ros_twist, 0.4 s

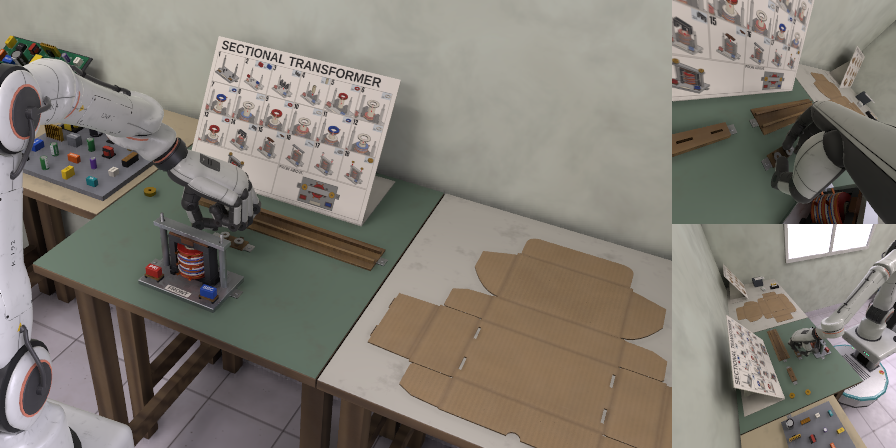R 610 -53 27, 1 -4 -100, 45 -89 4, 5, tips 25 48 155, 25 86 156, 9 61 106, -14 57 94, -30 55 85. Base. Camera -438 -604 899, 77 24 -58, 33 -94 5

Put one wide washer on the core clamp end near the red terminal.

twist: {linear: {x: 0.002, y: 0.000, z: -0.039}, angular: {x: 0.00, y: 0.00, z: 0.00}}
gripper: {position: 0.005}
thumb: {thumb_x: 0.000, thumb_y: 0.000, thumb_z: 0.000}
index: {index_x: 0.000, index_y: 0.000, index_z: 0.000}
middle: {middle_x: 0.000, middle_y: 0.000, middle_z: 0.000}
ring: {ring_x: 0.000, ring_y: 0.000, ring_z: 0.000}
little: {little_x: 0.000, little_y: 0.000, little_z: 0.000}
cmd_vel: {linear: {x: 0.000, y: 0.000}, angular: {z: 0.000}}
